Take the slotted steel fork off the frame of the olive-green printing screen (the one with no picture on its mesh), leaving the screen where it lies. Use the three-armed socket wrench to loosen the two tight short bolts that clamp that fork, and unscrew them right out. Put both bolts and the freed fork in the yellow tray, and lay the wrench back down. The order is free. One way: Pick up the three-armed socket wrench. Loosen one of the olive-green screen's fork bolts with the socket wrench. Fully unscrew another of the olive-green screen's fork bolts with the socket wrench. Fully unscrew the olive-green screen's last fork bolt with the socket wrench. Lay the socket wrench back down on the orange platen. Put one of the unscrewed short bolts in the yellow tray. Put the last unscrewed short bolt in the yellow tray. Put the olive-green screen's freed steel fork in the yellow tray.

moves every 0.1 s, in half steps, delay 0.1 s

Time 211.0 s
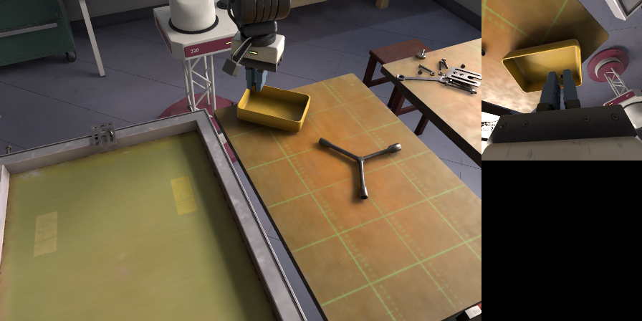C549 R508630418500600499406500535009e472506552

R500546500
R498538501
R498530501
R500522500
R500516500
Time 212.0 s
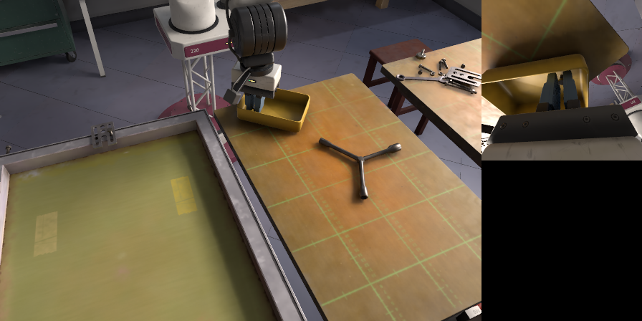C549 R508645419500600500406500535011e474511546

hold
hold
R497472499500494500500
R491446496500486500500
R464432487499480498500
R435440479499478498500
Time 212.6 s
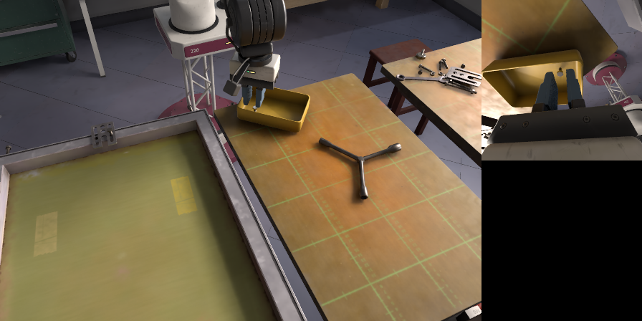C549 R506638419500600500404500528017e473509549

R410456468497476499500
R394476465497474499500
R385486463497474499500
R385488463496474500500
R387490462497474502500
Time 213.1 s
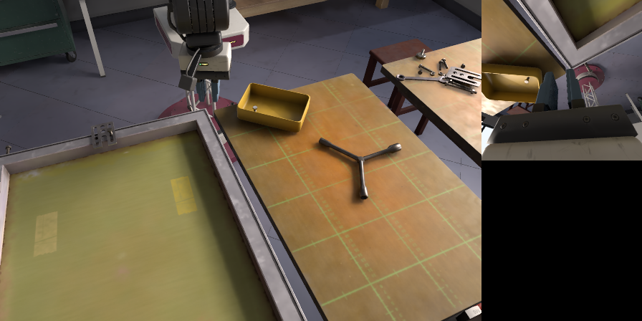C549 R480629410502600497400502505017e463507549

R387490462497474502500
R388490463498472501500
R390490462498474501500
R399492466497476502500
R411492470497480502500
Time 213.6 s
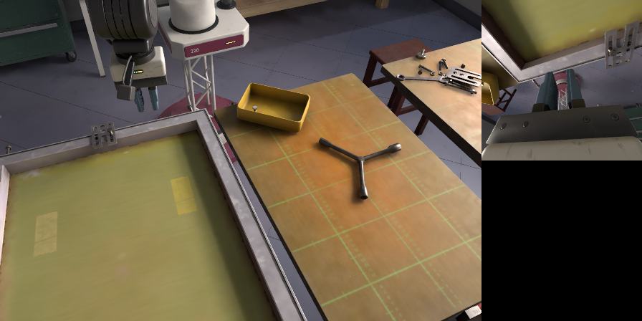C549 R450626399502600496402501480017e451510544

R427494477497484502500
R441496480498486501500
R455494483498488501500
R468496489498492501500
R482498494
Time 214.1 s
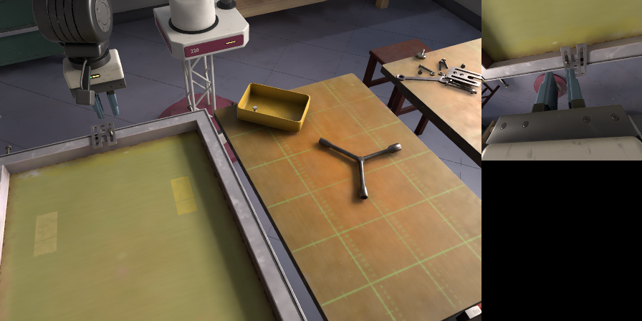C549 R434625394502600494406500467017e444512540

hold
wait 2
R500500500
R500502500
R499516503
R499530506
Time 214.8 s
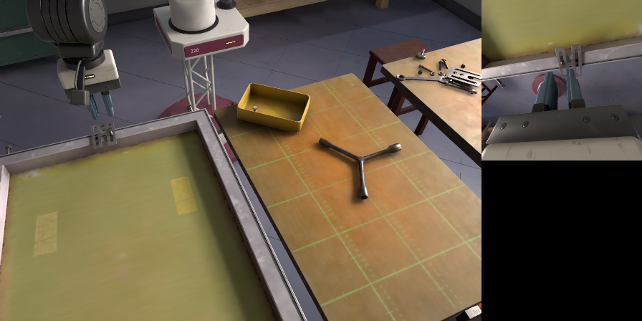C549 R432625393502600493406499466017e443512540

R499540506
R499542506
R499540506
R499532503e497500488
R501522502
